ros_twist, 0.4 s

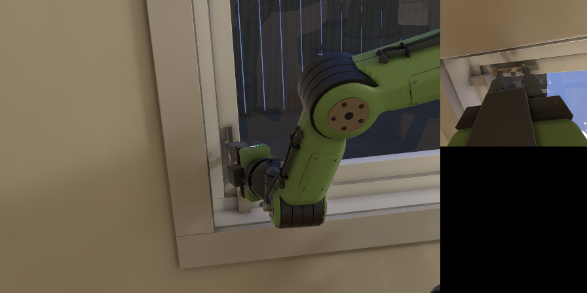R 572 56 737, 86 -49 -13, 12 -6 99, 44. Camera -89 825 1168, 63 -69 -37, -76 -65 -8

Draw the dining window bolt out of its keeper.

twist: {linear: {x: -0.148, y: 0.082, z: 0.024}, angular: {x: 0.00, y: 0.00, z: 0.00}}
gripper: {position: 0.057}
